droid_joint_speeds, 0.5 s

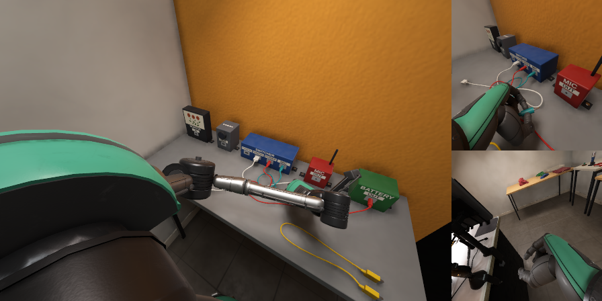R joints 38 22 -10 95 -20 -97 123, 611 -402 240, 77 -13 -63, -28 -95 -15, 10, tips 15 29 124, 15 65 125, 7 44 74, -10 40 66, -21 39 60. L joints 50 26 -73 99 9 -108 148, 506 110 53, 47 -10 -88, -19 -98 1, 1, tips 18 -34 106, 19 -55 108, 7 -45 63, -10 -43 56, -22 -42 51. Torso joints 325. Base. Head 43 38. Camera 85 59 552, 55 54 -64, 69 -73 -3

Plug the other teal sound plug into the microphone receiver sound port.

[0.00, 0.00, 0.00, 0.00, 0.00, 0.00, 0.00, 0.89, 0.000, 0.000, 0.000, 0.000, 0.000, 0.000, 0.000, 0.000, 0.000, 0.000, 0.000, 0.000, 0.000, 0.000, 0.000, 0.14, -0.49, 0.04, -0.76, 0.13, -0.22, 0.42, 1.00, 0.000, 0.000, 0.000, 0.000, 0.000, 0.000, 0.000, 0.000, 0.000, 0.000, 0.000, 0.000, 0.000, 0.000, 0.000, 0.000, 0.000, 0.000, 0.000, 0.00, 0.00]
